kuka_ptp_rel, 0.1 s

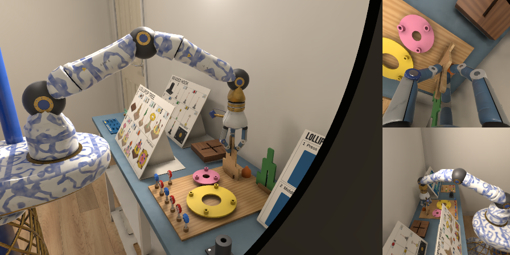R joints 3 58 -25 64 24 63 -28, 634 -164 919, 0 0 -100, 100 0 0, 12, tips 0 -18 147, 15 9 146, -6 3 147. Torso joints 574. Base. Camera 90 -862 1345, 44 82 -37, 88 -47 0

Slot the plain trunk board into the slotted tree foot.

GRIP(1.1)
SET_thumb({thumb_x 0.0, thumb_y -6.7, thumb_z 3.9})
SET_index({index_x 10.0, index_y 5.0, index_z 5.0})
SET_middle({middle_x -7.2, middle_y 4.3, middle_z 6.8})
